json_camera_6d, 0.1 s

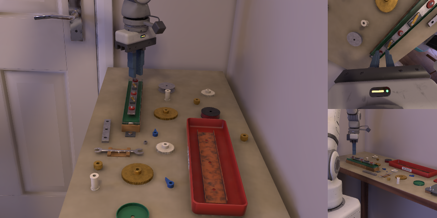R -78 -105 984, -5 88 46, -65 32 -68, 16. Base. Camera 444, 5 -88 -47
{"arm": {"position": [-0.078, -0.105, 0.984], "rotation": [0.755, 0.337, -0.562, -0.654, 0.324, -0.684], "gripper": 0.016}, "base": [0.000, 0.000, 0.000]}

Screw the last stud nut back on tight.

{"arm": {"position": [-0.070, -0.087, 0.943], "rotation": [0.927, 0.212, -0.308, -0.371, 0.416, -0.830], "gripper": 0.016}, "base": [0.000, 0.000, 0.000]}
